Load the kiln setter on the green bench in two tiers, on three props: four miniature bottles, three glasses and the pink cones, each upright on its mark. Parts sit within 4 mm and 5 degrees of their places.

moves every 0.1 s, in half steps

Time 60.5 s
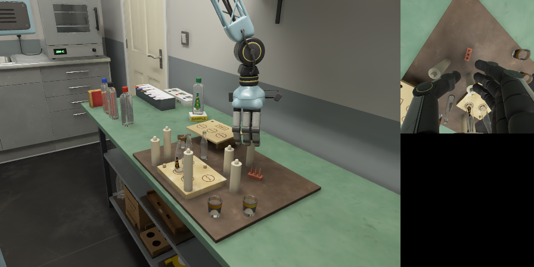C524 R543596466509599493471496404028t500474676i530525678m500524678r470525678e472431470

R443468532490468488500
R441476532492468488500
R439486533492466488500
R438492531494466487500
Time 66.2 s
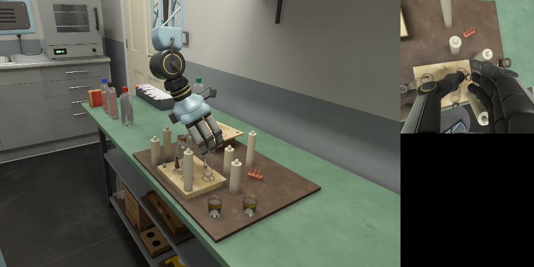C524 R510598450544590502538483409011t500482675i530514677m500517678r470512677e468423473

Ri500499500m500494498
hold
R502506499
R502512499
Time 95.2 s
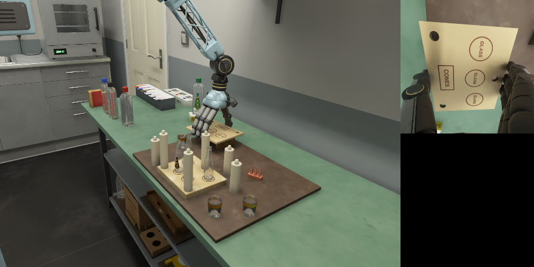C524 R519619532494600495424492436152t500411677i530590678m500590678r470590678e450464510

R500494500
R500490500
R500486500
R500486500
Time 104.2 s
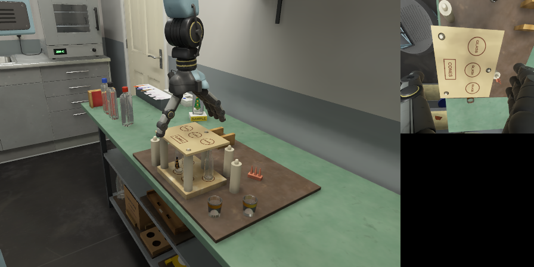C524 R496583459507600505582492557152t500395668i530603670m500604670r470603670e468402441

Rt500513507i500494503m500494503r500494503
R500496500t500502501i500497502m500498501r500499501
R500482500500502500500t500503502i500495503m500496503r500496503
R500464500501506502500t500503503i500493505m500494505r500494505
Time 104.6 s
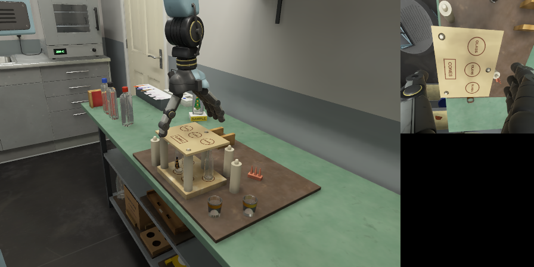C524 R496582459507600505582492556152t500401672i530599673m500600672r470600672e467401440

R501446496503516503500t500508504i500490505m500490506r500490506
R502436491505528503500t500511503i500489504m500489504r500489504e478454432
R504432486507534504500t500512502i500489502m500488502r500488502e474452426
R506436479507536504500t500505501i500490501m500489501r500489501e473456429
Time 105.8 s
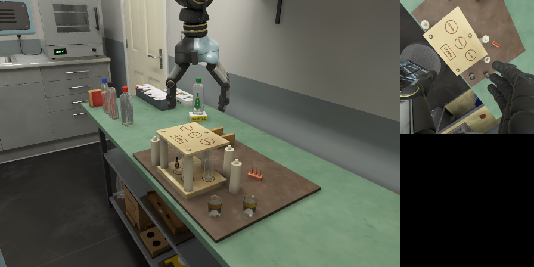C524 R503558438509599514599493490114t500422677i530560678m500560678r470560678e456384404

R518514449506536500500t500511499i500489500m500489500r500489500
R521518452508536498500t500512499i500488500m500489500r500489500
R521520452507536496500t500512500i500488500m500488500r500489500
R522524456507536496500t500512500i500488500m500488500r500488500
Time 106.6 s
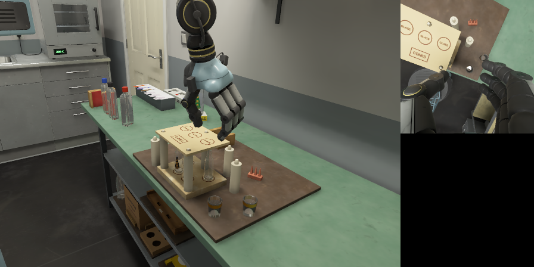C524 R513568420520597516579494439067t500449676i530539678m500539678r470539678e461393392

R522544477505536494500t500511500
R525546478505536494500t500505499i500496499m500496499r500496499
R525548484505536494500t500514497i500491498m500491498r500492498
R524550489504536493500t500502500i500500499m500500499r500501500
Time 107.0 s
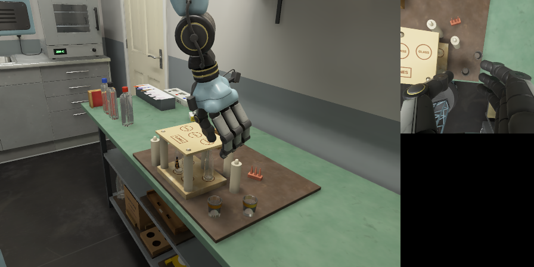C524 R518578415527595514560495420052t500459675i530534677m500534677r470534678e467402391

R525550493504536493500t500503500i500501500m500501500r500501500
R526552495504536493500t500498501i500504501m500505501r500504501
R525556499502538493500
R525558501502538493500e537558539
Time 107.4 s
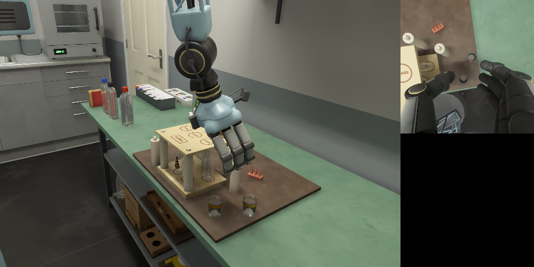C524 R524590414534594508536495407052t500461675i530536678m500537678r470536678e474413394

R526560503502536491500i500501500
R527560500502536491500
R525558501500534494500
R523552501500530494500
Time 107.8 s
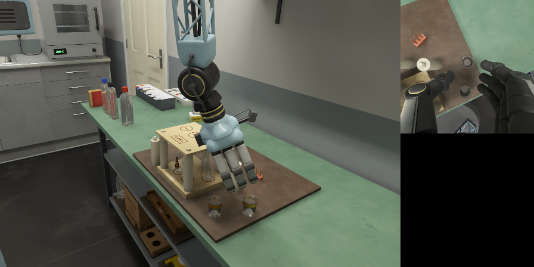C524 R530602414540592500510496401053t500461676i530537678m500537678r470536678e481426401

R516540506498522494500
R511528501499514496500
R506514500
hold
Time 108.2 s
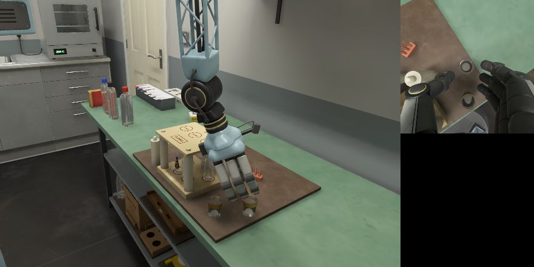C524 R533609414542591495498496400053t500461676i530537678m500537678r470536678e484433405

hold
hold
R509514502500502500500
R519532501
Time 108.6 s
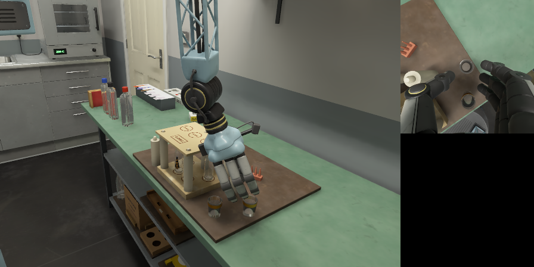C524 R533610414542591495498496400053t500461676i530537678m500537678r470536678e484434406

R523546501498500499500
R523552501
R519542501
R513528500
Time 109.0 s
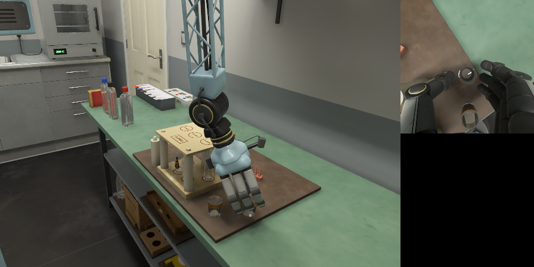C524 R538620414542591494498494400053t500461676i530537678m500537678r470536678e487444408

R506512500
R502504499
hold
hold
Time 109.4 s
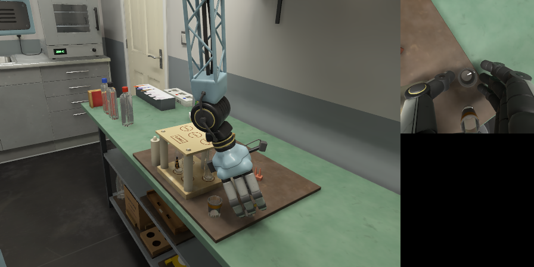C524 R539622414542590494498494400053t500461676i530537678m500537678r470536678e488446408

Rt500501500i500499500m500499500r500498500
Rt500505500i500495500m500495500r500494500
Rt500508500i500492500m500492500r500495500
Rt500510500i500495500m500490500r500495500
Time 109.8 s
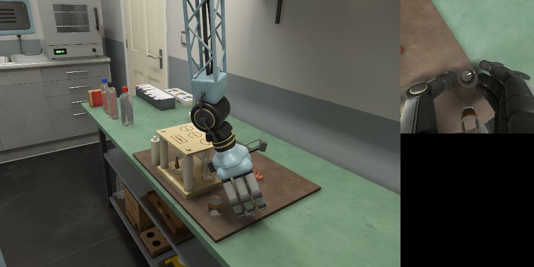C524 R539622414542590494498494400045t500464676i530533678m500533678r470532678e488446408

Rt500504500i500495500m500495500r500495500
Rt500504500i500496500m500496500r500495500
Rt500501500i500499500m500499500r500499500
Rt500504499i500499500r500500499
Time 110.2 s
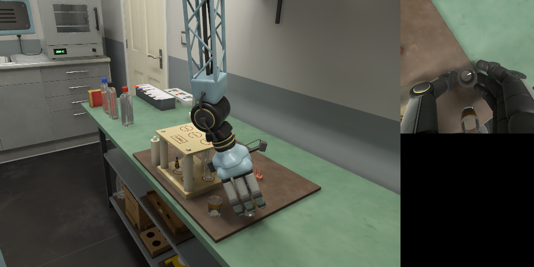C524 R539622414542590494498494400036t500469676i530528678m500529678r470528678e488446408

Rt500506498m500497499r500499499
hold
Rt500506499i500497500m500495499r500498500
Rm500494499
Ri500498499r500498500
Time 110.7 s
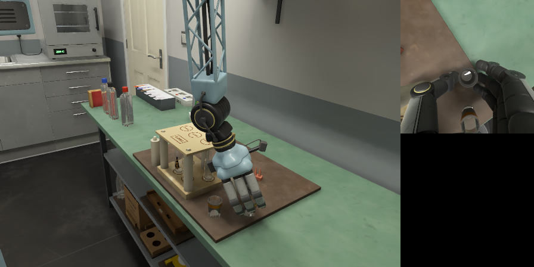C524 R539622414542590494498494400035t500471675i530526678m500530678r470526677e488446408

R500496500m500493499r500498500
R500480500t500505499i500499500
R499458502i500499500m500492498
R497428503
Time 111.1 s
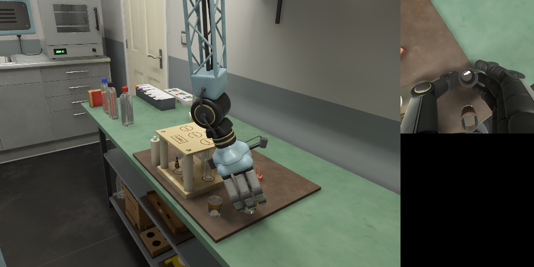C524 R539618414542590494498494400035t500472675i530525677m500530679r470524677e487442408

R493404506
R486394517501496502500
R476396530501490502500
R465404544500486500500
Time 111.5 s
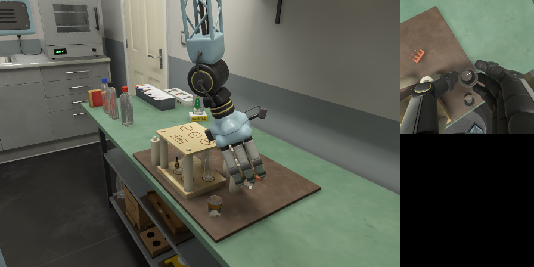C524 R536597417542590496501495400035t500471676i530524677m500529679r470524677e481422410

R456414555500486500500
R448426563500484500500
R442436571501484502500
R437448577501482502500
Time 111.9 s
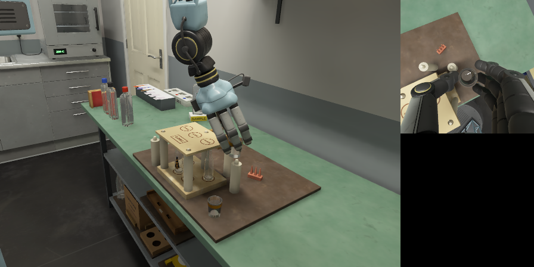C524 R526581431543590501512495401035t500471676i530524677m500529679r470524677e473405416

R435458582500482500500
R433466582500482500500e472462552
R433470582501482502500e473468556
R431476585501484502500e476474553
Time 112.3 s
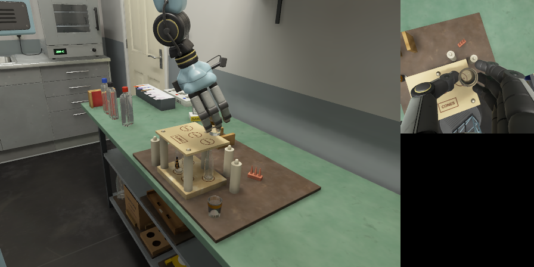C524 R512573448542590506526495403035t500471676i530524677m500529679r470524677e467397426

R431480585500484500500
R429490586500484500500
R433500584500484500500
R444518571501488502500
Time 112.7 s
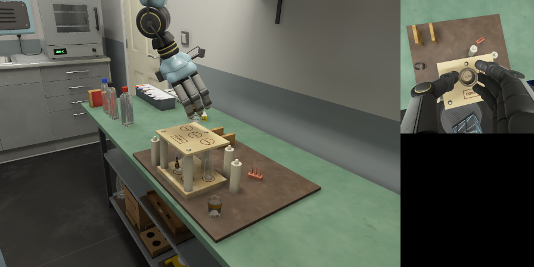C524 R497570467542590511537494407035t500471676i530524677m500529679r470524677e463394438

R457532552501490502500
R476538530
R489536512500498500500
R497522503
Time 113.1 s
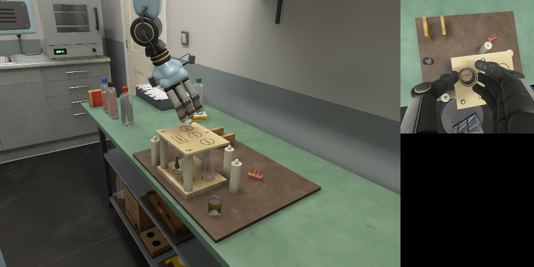C524 R491578474540591512541494409035t500471676i530524677m500529679r470524677e467401445

R500508500
hold
hold
R496504499
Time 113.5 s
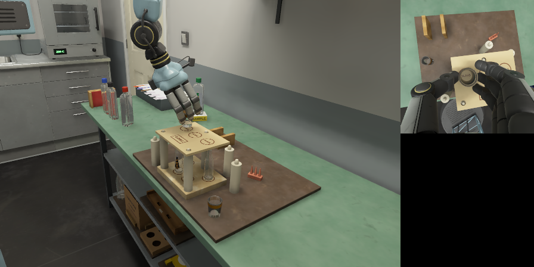C524 R491579474541591513541495409035t500471676i530524677m500529679r470524677e467402445

R494510500
R496516499
R500514500
R500508500
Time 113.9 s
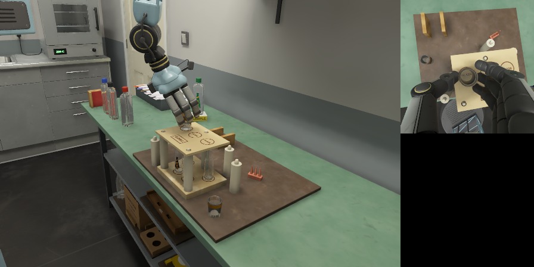C524 R490582474540591513541495409034t500471676i530524677m500529678r470524677e469405445

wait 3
R500502500t500504499m500494499
Rt500501500m500498500
Rt500499500m500501500
Ri500501500r500501500
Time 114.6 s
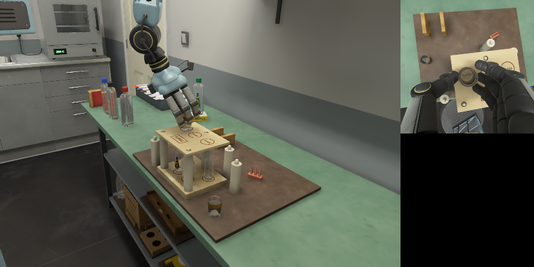C524 R490582474540591513541495409036t500470676i530524677m500530679r470524677e469405445

Rt500499500i500502500m500501500r500502500
Rt500499500m500501500
Rt500497500i500504500m500503500r500504500
Rt500493500i500508501m500506500r500508501
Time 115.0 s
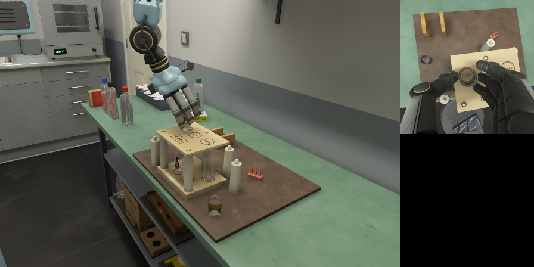C524 R490582474540591513541495409041t500468676i530528677m500532679r470527677e469406445

Rt500493500i500509501r500509501
Rm500503499
Rt500497500r500504500
hold
Ri500501500
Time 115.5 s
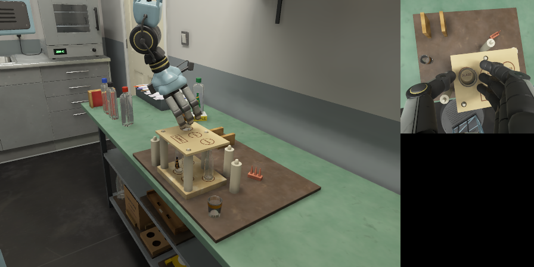C524 R490582474540591513541495409051t500462676i530535678m500536678r470536678e469406445

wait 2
R493482498t500496500i500504500m500503500r500503500
R488464493t500494500i500506500m500505500r500506500
R490448488500498500500
R500442485501496502500
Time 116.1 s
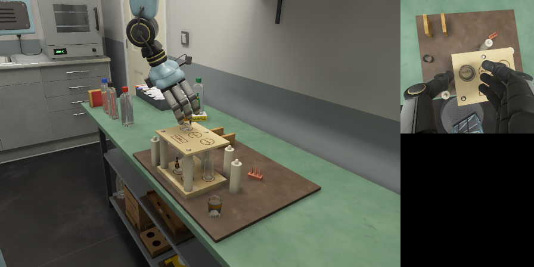C524 R489576473541591513541494409059t500458676i530540678m500540678r470540678e466399443

R527452484500492506500
R554472486497490509500
R580494489495484512500
R598510492493480512500
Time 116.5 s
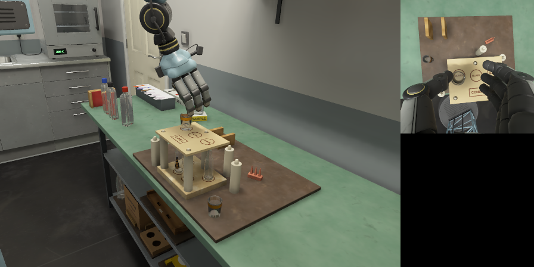C524 R498569470534593514549496413061t500457676i530541678m500541678r470541678e461392439

R606522492492478515500
R605530494492478515500
R603536497491478513500
R601538497491476513500
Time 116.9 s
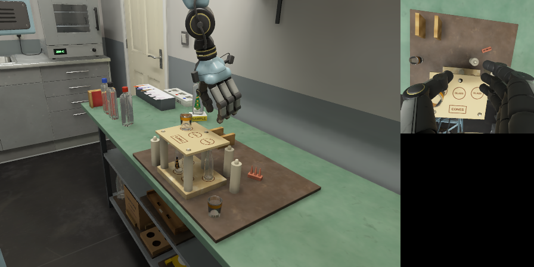C524 R520575469522597513563497422061t500457676i530541678m500541678r470541678e467400441

R599544496489476514500
R594550495489476512500
R588558495489478512500
R583566492488478510500
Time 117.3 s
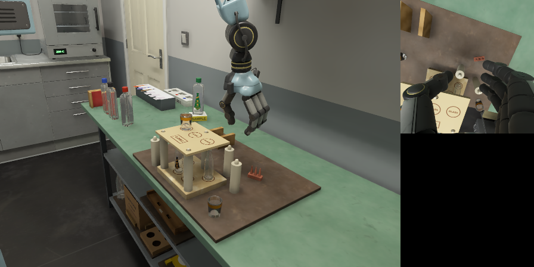C524 R540586467509599509576499435061t500457676i530541678m500541678r470541678e476418446

R572578489488478508500
R557584489490480507500
R538584489491484505500
R519578488492488502500
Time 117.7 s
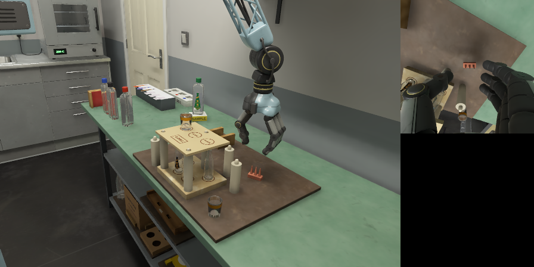C524 R553603464501600502584500446061t500457676i530541678m500541678r470541678e483442449

R505562490
R498542494e507534496
R499520496e504514493
hold
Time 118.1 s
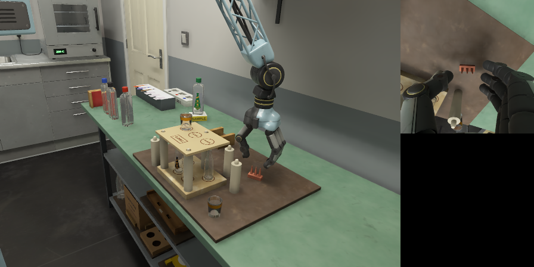C524 R553613463501600500586499449061t500457676i530541678m500541678r470541678e485451449

R498500501500500500500
R498498501
hold
R499502498
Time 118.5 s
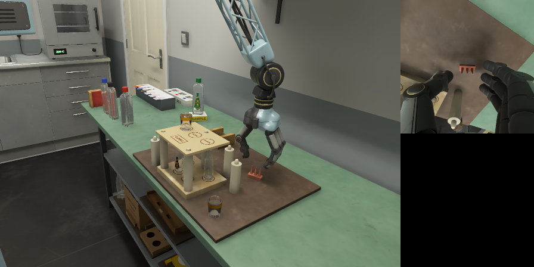C524 R553613463501600500586499449061t500457676i530541678m500541678r470541678e485451449

R497518497
R496536495
R493554492
R495560489
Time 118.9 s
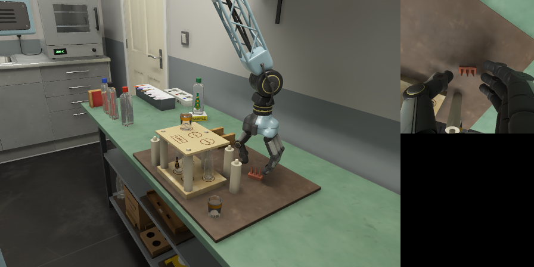C524 R553620462501600500586499449061t500457676i530541678m500541678r470541678e486456449

R493552492
R496534495
R497514497
R498504499
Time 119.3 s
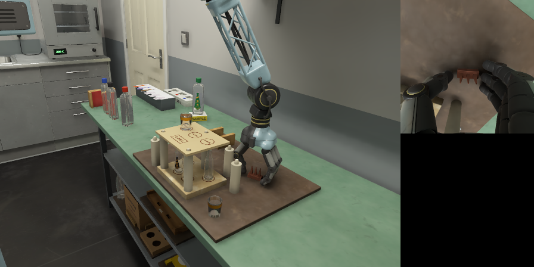C524 R552628460501600500586499449061t500457676i530541678m500541678r470541678e486463448

hold
R500500500500502500500
hold
hold
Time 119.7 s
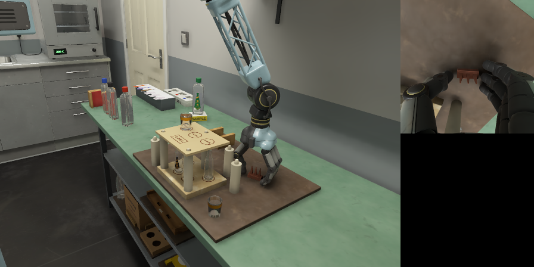C524 R552628460501600500585499448061t500457676i530541678m500541678r470541678e486463448

Rt500502500i500498500m500499500r500498500
Rt500505500i500495500m500495500r500495500
Rt500509500m500492500r500491500
Rt500505500i500495500m500496500r500495500
Rt500505500i500495500m500496500r500495500
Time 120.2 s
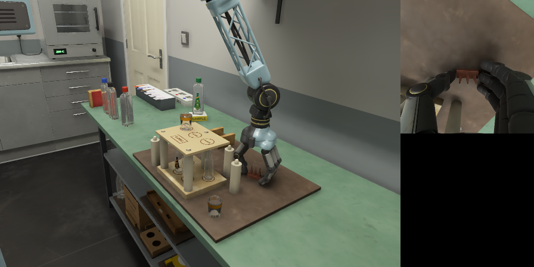C524 R552628460501600500585499448049t500463676i530537678m500535678r470535678e486463448

Rt500504500i500495500m500496500r500496500
Rt500502500i500499500m500499500r500499500
Rt500504499m500499500r500499500
Ri500501500
